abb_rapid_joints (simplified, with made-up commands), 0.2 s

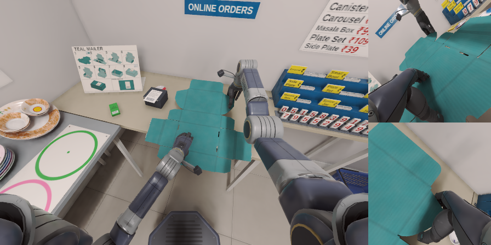R joints 7 74 -5 22 2 -80 8, 694 -262 945, -34 8 -94, 91 -21 -35, 79, tips 15 0 124, 21 94 125, 4 94 125, -12 93 122, -27 93 108. L joints -18 -2 -18 103 -20 -46 19, 454 -17 852, 34 -8 -94, -86 37 -35, 96, tips 16 8 123, 21 -106 124, 4 -105 125, -13 -107 122, -28 -104 102. Torso joints 613. Base. Head 0 50. Camera 110 -1 1470, 64 0 -77, 0 -100 0
T_ROB_R: MoveAbsJ [6.8,73.7,-4.8,22.3,2.5,-79.7,7.8], v10, fine, tool0;
T_ROB_R: g_MoveTo 79.0;
T_ROB_R: Set_thumb [15.0,0.0,124.3];
T_ROB_R: Set_index [20.6,94.2,125.2];
T_ROB_R: Set_middle [3.7,93.8,125.4];
T_ROB_R: Set_ring [-12.4,93.4,121.9];
T_ROB_R: Set_little [-27.3,93.2,107.7];
T_ROB_L: MoveAbsJ [-18.0,-2.4,-18.0,102.6,-20.3,-45.6,18.8], v10, fine, tool0;
T_ROB_L: g_MoveTo 96.0;
T_ROB_L: Set_thumb [15.9,8.5,123.4];
T_ROB_L: Set_index [21.1,-105.8,124.2];
T_ROB_L: Set_middle [4.5,-105.1,125.0];
T_ROB_L: Set_ring [-12.5,-106.9,121.5];
T_ROB_L: Set_little [-28.1,-104.4,102.2];
Set_torso [612.8];
Set_base [0.0,0.0,0.0];
Set_head [-0.1,50.1];

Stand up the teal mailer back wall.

T_ROB_R: MoveAbsJ [6.9,72.6,-4.7,24.9,2.5,-80.8,7.9], v60, fine, tool0;
T_ROB_R: g_MoveTo 78.9;
T_ROB_R: Set_thumb [15.1,0.0,124.3];
T_ROB_R: Set_index [21.6,93.2,125.2];
T_ROB_R: Set_middle [3.7,94.4,125.2];
T_ROB_R: Set_ring [-12.3,93.6,121.8];
T_ROB_R: Set_little [-27.8,95.2,106.8];
T_ROB_L: MoveAbsJ [-17.6,3.7,-17.6,101.8,-12.4,-57.6,14.8], v150, fine, tool0;
T_ROB_L: g_MoveTo 95.8;
T_ROB_L: Set_thumb [15.0,8.2,123.5];
T_ROB_L: Set_index [21.1,-105.7,124.2];
T_ROB_L: Set_middle [4.1,-105.4,125.9];
